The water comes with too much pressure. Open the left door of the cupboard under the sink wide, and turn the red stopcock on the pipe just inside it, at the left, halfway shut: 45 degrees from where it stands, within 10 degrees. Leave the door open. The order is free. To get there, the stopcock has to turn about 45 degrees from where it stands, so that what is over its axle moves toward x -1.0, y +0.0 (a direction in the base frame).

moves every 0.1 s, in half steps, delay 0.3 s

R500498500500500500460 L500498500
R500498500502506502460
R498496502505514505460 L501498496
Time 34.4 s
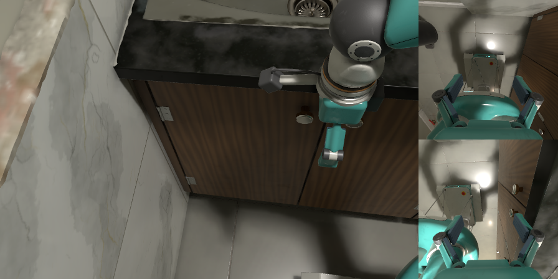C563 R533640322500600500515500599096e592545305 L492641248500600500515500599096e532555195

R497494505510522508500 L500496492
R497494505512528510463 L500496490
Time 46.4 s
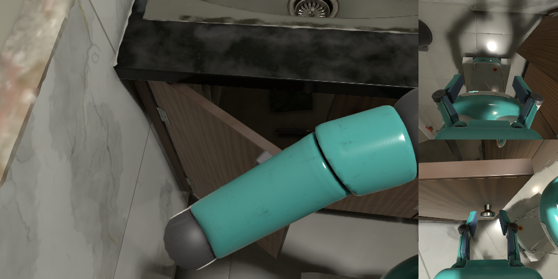C563 R508663306539578548578500437045e549588295 L491675241500600500515500599096e533588190

R503406503487476507500
R516412517487472507500
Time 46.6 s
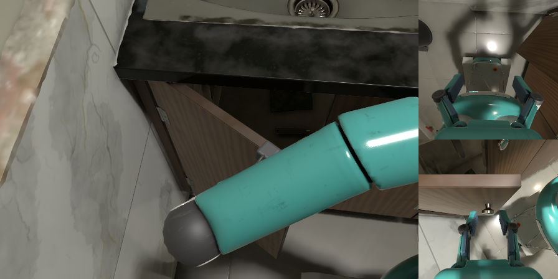C563 R507654304534582546581500441045e554586295 L491675241500600500515500599096e533588190

R535436537487472507500
R552462556489472505500
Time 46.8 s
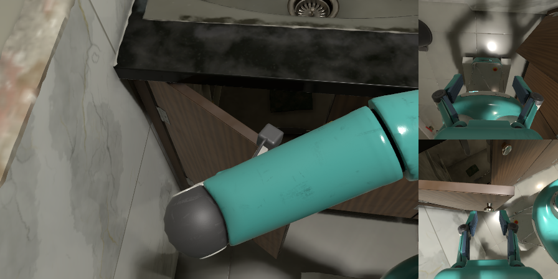C563 R507644304527585545586500449045e560583295 L491675241500600500515500599096e533588190

R562484568490472502500
R565498570492474502500
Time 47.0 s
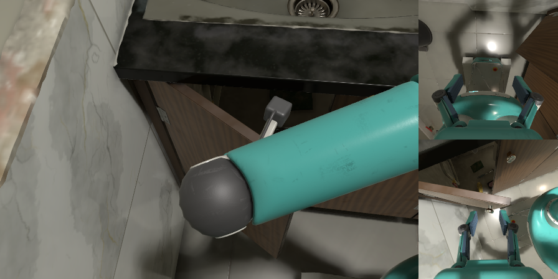C563 R512636310518589543592500461045e569581298 L491675241500600500515500599096e533588190

R559516563492472502500
R547534553492470502500
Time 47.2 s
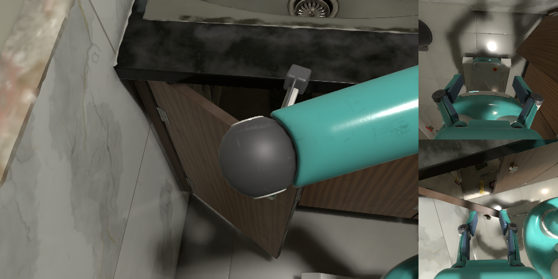C563 R517635315514590541595500469045e580579301 L491675241500600500515500599096e533588190

R528550533494472501500
R513558513498474500500
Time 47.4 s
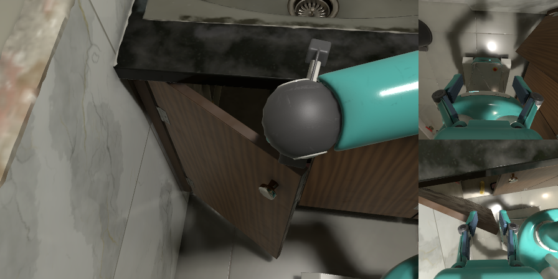C563 R524636322509591540598500479045e591579303 L491675241500600500515500599096e533588190

R504554501500478500500
R502542500498484500500
